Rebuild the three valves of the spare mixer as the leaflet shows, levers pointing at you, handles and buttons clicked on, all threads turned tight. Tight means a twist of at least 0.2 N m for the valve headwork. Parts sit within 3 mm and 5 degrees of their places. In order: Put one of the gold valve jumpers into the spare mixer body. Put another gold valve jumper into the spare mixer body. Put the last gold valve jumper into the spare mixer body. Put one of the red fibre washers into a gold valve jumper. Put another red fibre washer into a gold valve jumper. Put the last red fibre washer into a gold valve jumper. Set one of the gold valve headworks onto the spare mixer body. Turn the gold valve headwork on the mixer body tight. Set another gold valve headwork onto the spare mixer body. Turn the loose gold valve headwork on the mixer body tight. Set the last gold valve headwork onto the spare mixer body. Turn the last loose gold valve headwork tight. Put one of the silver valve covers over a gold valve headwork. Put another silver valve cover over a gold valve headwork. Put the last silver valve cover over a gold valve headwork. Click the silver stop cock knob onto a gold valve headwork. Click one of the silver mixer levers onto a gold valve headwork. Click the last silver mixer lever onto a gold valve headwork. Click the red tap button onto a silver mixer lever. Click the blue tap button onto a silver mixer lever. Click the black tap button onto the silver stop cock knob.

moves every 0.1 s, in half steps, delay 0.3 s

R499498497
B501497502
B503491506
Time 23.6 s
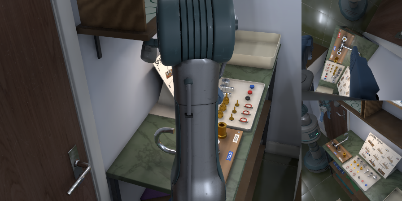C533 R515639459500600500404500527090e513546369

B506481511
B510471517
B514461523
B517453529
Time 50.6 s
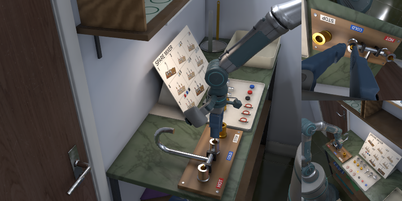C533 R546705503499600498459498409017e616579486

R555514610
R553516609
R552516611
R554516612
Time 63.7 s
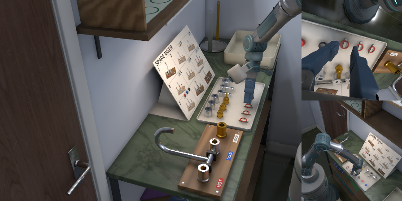C533 R591720571489597476461474412035e627589527

R503510499
R502508501
hold
R500500500
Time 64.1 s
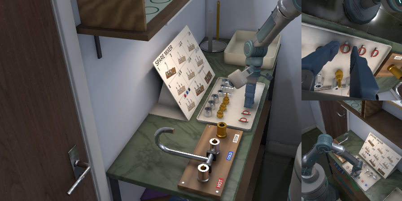C533 R592725571489596476461474412035e626591530

hold
hold
R501498498500500500465
hold
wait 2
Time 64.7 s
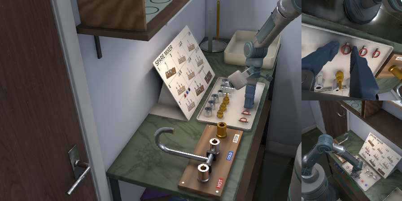C533 R592726571489597476461474412035e626591531

hold
hold
hold
hold
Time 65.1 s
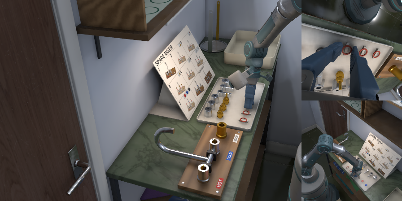C533 R592726571489597476461474412026e626592531

R501488498
R499476497
R496452494
R492434485
R478422464
R462424441
R447442418
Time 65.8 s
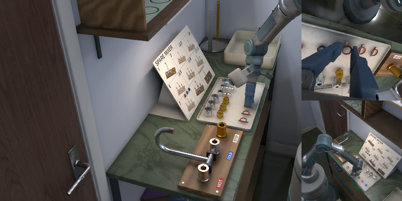C533 R592722571489597476460474412026e627590528

R439466407
R436484401
R436490401
R436490399
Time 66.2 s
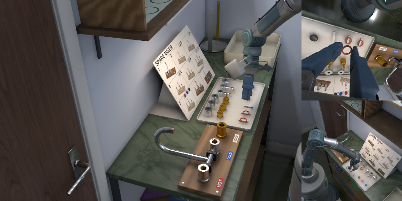C533 R585708561490597477460475412026e629582515

R436490399
R435490398
R434492400
R435492398
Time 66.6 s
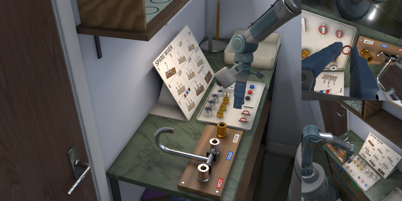C533 R572705541490597477460475412026e626579504

R436492399
R436490399
R436490401
R436492401
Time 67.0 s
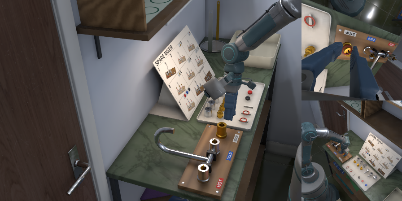C533 R559704521490597477460475412026e624578496

R434492400
R434492400
R436492401
R437492402
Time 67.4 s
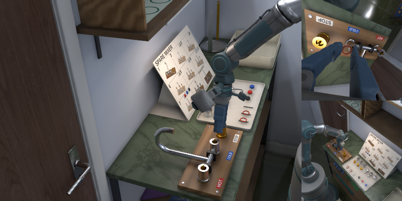C533 R546702501490597477460475412026e620578490

R438494404
R444500414
R456510431
R472516457
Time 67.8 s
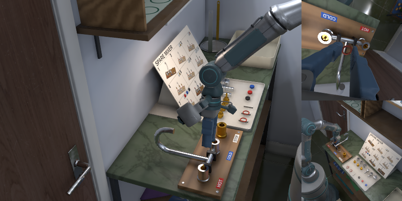C533 R533701482490597477460475412026e613580484

R487518478
hold
R501504498500500500500
hold
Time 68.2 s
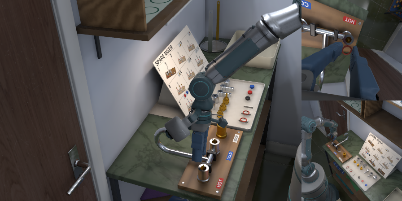C533 R524703467490597477460475412026e606583479

hold
hold
hold
hold
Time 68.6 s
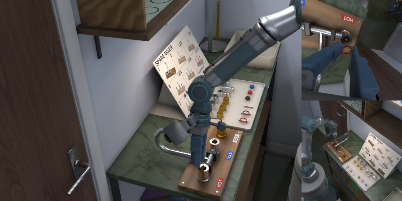C533 R523705466490597476460474412026e605584479

R504496500
hold
hold
R504498502
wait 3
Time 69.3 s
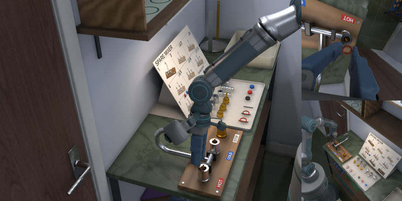C533 R523704467490597476460474412026e605584479

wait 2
R509498496499500502500
R515500492
R523500489496500503500
R523502489
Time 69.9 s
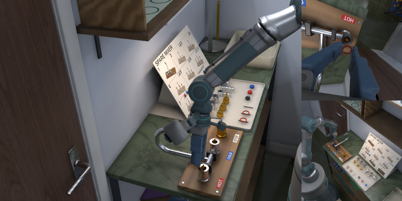C533 R524705467490597476460474412026e605584479

R520502492497500501500
R512504495497500501500
R506506496
R504508500
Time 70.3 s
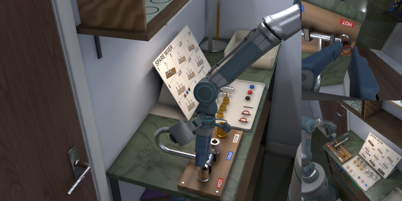C533 R527705465489596474461472412026e607583479

R504510500
R504510500
R503510499
R503510499
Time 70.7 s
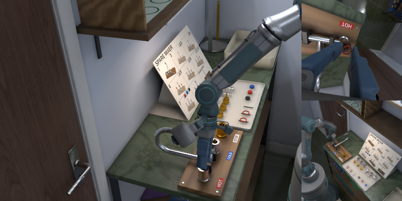C533 R528707464488596473461471413026e607583479

hold
hold
hold
R503498499500500500510
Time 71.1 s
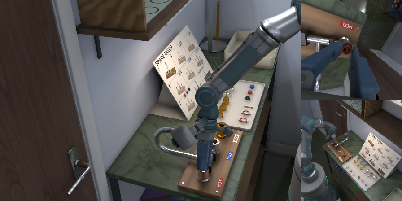C533 R528710464488596473461471413026e606584479

R503498499500500500509
hold
hold
hold
hold
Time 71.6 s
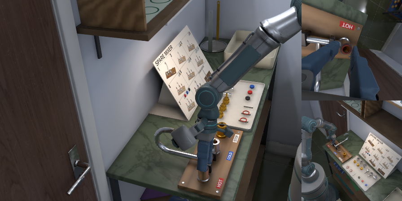C533 R528710464488596473461471413036e605584479

R501488498
R501476498
R506458505
R516450521
R534458553
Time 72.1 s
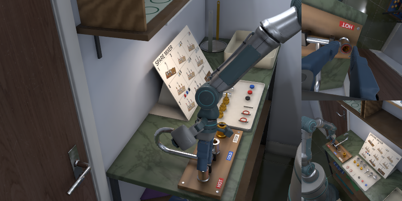C533 R528709464488596473461471413036e605584479

R550476579
R560494595501500498500
R562502596
R562508596503500499500
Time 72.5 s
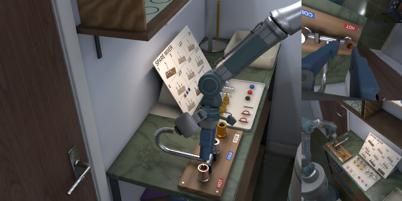C533 R532701471488596473461471413036e612580480

R563508598
R563510598
R563510598
R563510598504500497500
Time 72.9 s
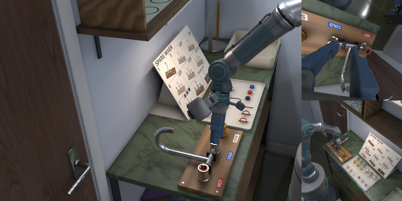C533 R544702490488596473461471413036e620578486

R563508598
R563508598
R563510598
R562510600
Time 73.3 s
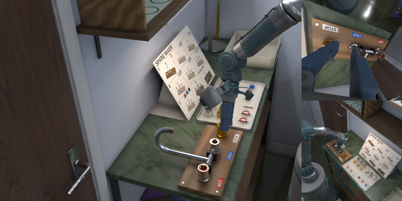C533 R556704510488596474461471413036e624578492

R562510600504500497500
R561510597
R561510597
R559514597
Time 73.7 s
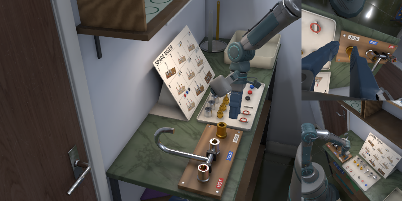C533 R568706530488596474461472412036e626578499

R559520592
R547532575
R534540553
R518538527504500497500
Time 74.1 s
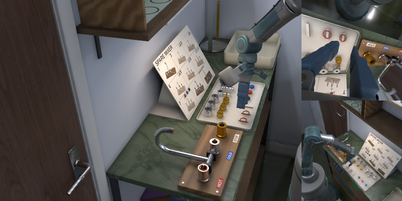C533 R579708549489596475461472412036e627581508

R508528511
R504514502
hold
hold
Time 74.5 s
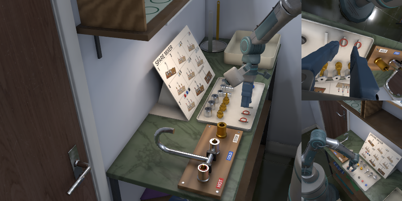C533 R585716559489596475460473412036e626585518

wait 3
R499498497
R497498496
hold
hold
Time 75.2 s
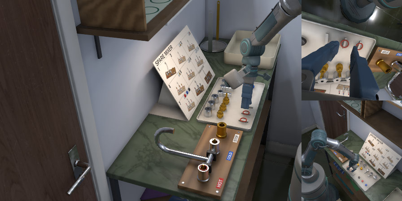C533 R586717559490597476460474412036e626585519

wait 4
R505508498
R508518497
R509530496
R506532496
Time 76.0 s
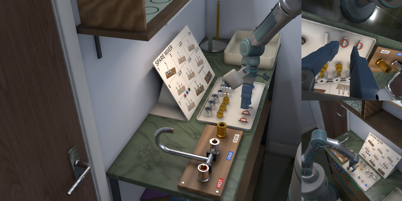C533 R585717559490597476460474412036e625585519

R504526496
R503516499
R502510501
R502510501
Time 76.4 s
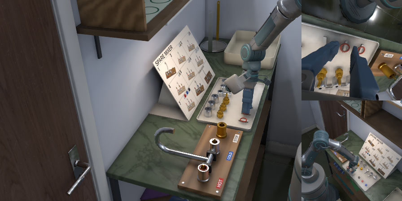C533 R587723558490597476460474412036e624587522

hold
hold
hold
R501498498499500502465
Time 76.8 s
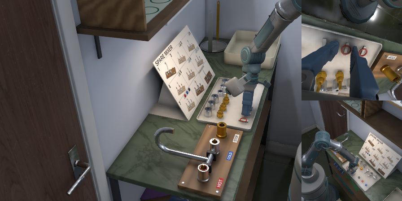C533 R587726558490597476460474412035e623588524

hold
hold
hold
hold
hold
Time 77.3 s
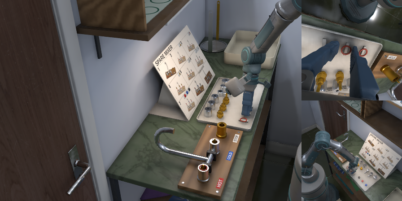C533 R587726558489596476460474412035e623589524

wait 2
R501488498
R499476497
R495456493
R488440483
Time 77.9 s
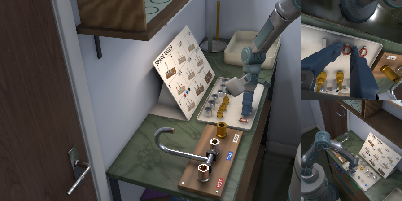C533 R587726558489596476460473412027e623589524

R470430462
R453434441
R438450422500498500500
R431466414
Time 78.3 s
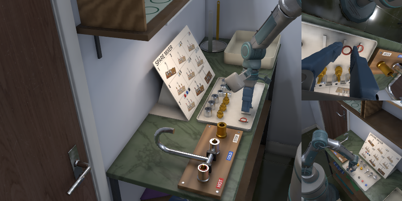C533 R586719557489597476460474412027e625585519

R429478409
R429482409
R428482411
R428482411
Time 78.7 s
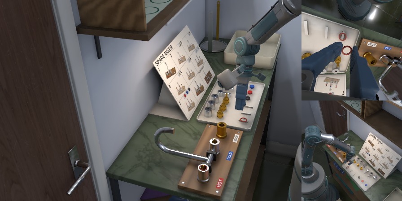C533 R574708544490597477461475411027e626580507

R428482411
R428480411
R428482411
R431486414
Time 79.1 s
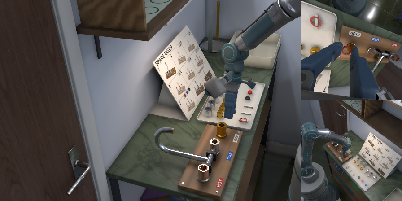C533 R560705526490597477461475412027e623579499

R439494425
R453502438
R470512461
R486516479
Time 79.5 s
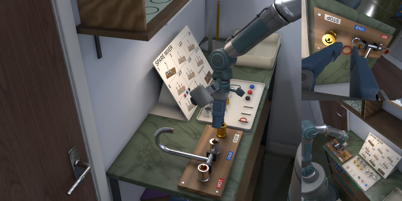C533 R546702508490597477461475411027e618579492

R496510494
hold
hold
hold
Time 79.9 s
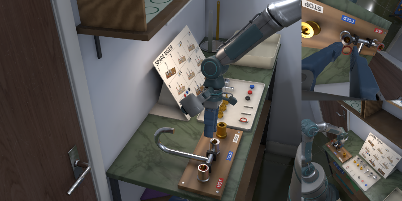C533 R538704499490597476461474412027e614581491

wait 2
R504498502
hold
R504498500
hold
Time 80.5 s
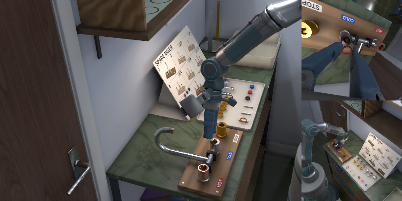C533 R538704499489596476461474412027e613581491

hold
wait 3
R508498497
R514500494497500501500
R521502490
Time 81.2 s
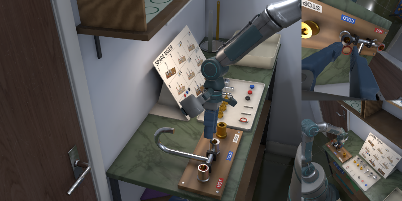C533 R538705499489597476461474412027e613581491

R523502489496500503500
R520502492497500501500
R513502496
R508506497498500499500
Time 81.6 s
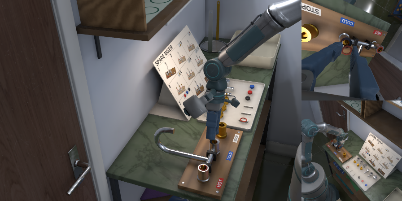C533 R541705498489596475461472412027e614580490

R505510498
R503510499
R503510499
R503510499
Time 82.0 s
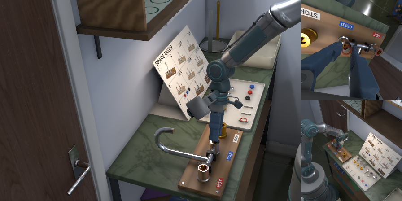C533 R543707497489596473461471413027e615580490

R503510499
hold
hold
hold
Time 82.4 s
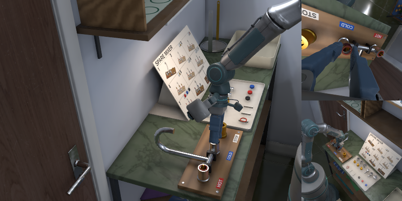C533 R543709497489596473461471413027e614581491

hold
R503498499500500500510
R503498499500500500509
hold
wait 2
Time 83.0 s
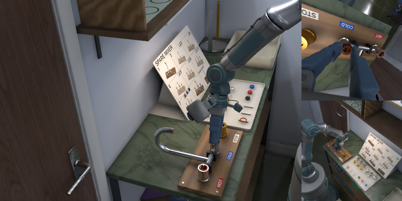C533 R543710497489596473461471413027e613581491

hold
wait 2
R503490499
R503478499
R506460505
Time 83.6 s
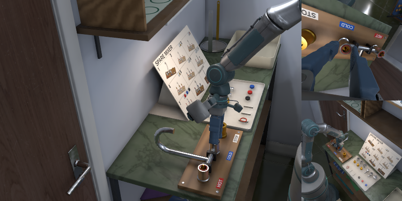C533 R543710497489596473461471413036e613581491

R516452517
R536460545
R555480570502500501500
R564500586
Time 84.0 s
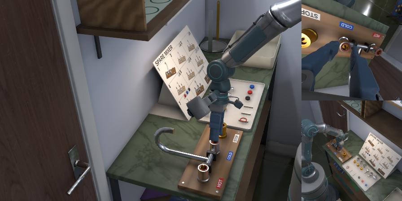C533 R543705498489596473461471413036e616580490

R568510588503500499500
R570516588
R570516588504500497500
R570518588
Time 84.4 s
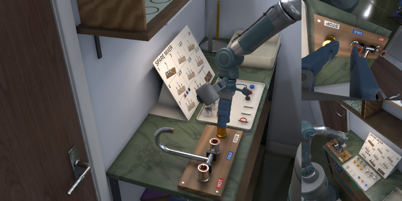C533 R554702512488596474461471413036e623578492

R570518588
R569524586504500497500
R564528581
R550538565
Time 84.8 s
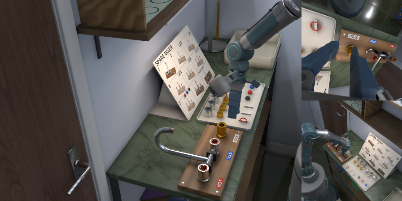C533 R567705529488596475461472412036e626578499

R535544546
R520540523
R509528509
hold
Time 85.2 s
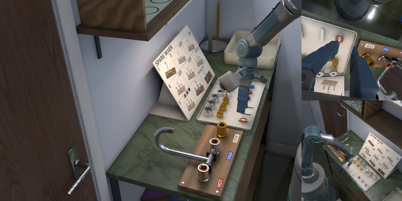C533 R578712544489596475461473412036e626581508

hold
R501498498
hold
hold
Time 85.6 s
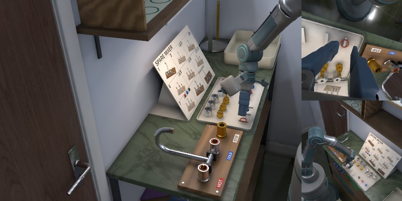C533 R580717546489596476460474412036e624583513

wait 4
R504508497
R506518496
R509530496
R506532496
R504526497
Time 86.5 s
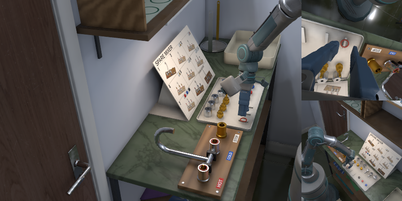C533 R580717546489597476460474412036e624583513

R501516498
R503512499
R503510499
R502506501
